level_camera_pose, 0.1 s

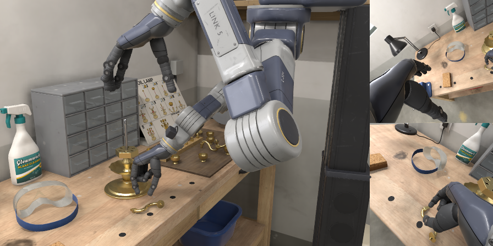R -115 466 932, -9 94 -32, -97 -1 23, 11, tips 15 28 124, 15 65 125, 7 44 74, -10 41 66, -22 39 60. L -82 122 694, 0 100 0, 96 0 -28, 96, tips 15 12 123, 21 -106 124, 4 -106 125, -13 -107 122, -28 -104 102. Base. Camera 536, 0 28 96, 100 0 0
R471617483491594468403499523011t500500500i500500500m500500500r500500500l500500500 L480531423500600500596500472096t500500500i500500500m500500500r500500500l500500500 B500500500

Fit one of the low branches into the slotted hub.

R472618483482592466410499544011t500501500
